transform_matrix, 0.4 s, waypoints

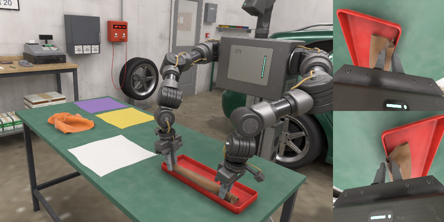R 604 -16 850, -9 21 -97, -100 1 9, 18. L 591 226 849, -10 -20 -97, 100 -1 -10, 18. Base. Camera 1288 619 1389, -67 -67 -31, -72 69 5
right matrix: -0.027 -0.996 -0.089 0.604 -0.979 0.008 0.206 -0.016 -0.204 0.092 -0.975 0.850; gripper: 0.018
left matrix: -0.012 0.995 -0.096 0.591 0.979 -0.008 -0.205 0.226 -0.205 -0.096 -0.974 0.849; gripper: 0.018
base: 0.000 0.000 0.000

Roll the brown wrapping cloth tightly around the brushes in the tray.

right matrix: -0.009 -1.000 -0.002 0.629 -0.976 0.008 0.216 -0.014 -0.216 0.004 -0.976 0.874
left matrix: 0.007 1.000 -0.008 0.623 0.977 -0.008 -0.213 0.225 -0.213 -0.006 -0.977 0.868
